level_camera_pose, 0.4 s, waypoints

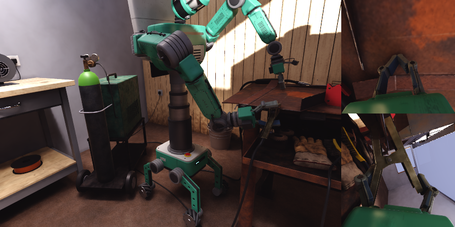R 378 243 696, 91 -22 -35, -35 -86 -36, 94. L 605 230 1093, 23 96 -14, -51 0 -86, 0. Base. Camera 1068, -2 30 95, 100 6 0
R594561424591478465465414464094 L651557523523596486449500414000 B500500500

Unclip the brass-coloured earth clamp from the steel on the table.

R592561422591478465465414464084 L651559523523596486449500414000
